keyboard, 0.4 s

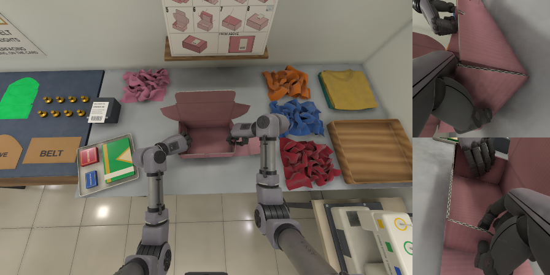R 130 728 250, -13 97 -22, -92 -4 38, 0, tips 13 38 108, 21 50 109, 5 46 61, -12 43 56, -28 39 49. L -116 743 266, 0 81 58, -99 10 -14, 21, tips 14 -33 123, 23 -70 125, 5 -70 125, -13 -68 122, -32 -66 110. Base. Head 0 69. Camera 1571, 0 93 36, 100 0 0

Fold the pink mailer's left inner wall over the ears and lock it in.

L> a1 r3 w1 k4 z3 thumb 0 5 1 index 0 -3 0 middle 0 -3 1 ring 0 -2 0 little 0 -2 0
